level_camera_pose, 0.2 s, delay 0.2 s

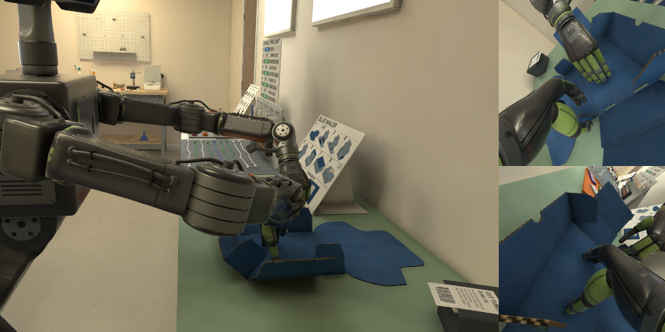R 70 459 883, 10 99 3, -14 -2 99, 96, tips 13 -12 123, 21 106 124, 3 107 124, -12 107 122, -29 105 102. L 126 406 1029, 7 100 3, -18 -1 98, 38, tips 14 -20 124, 24 -73 125, 6 -74 125, -10 -40 63, -21 -39 58. Base. Camera 473, 1 26 97, 100 -4 0
R518615471510599503486498599096t500500500i500500500m500500500r500500500l500500500 L532601507507600503482499598038t500500500i500500500m500500500r500500500l500500500 B500500500

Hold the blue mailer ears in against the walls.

R517619469509600500486501599096t502500500m501500502 L543605510504600502481499598038t501500500m501500500r500500503l500500501
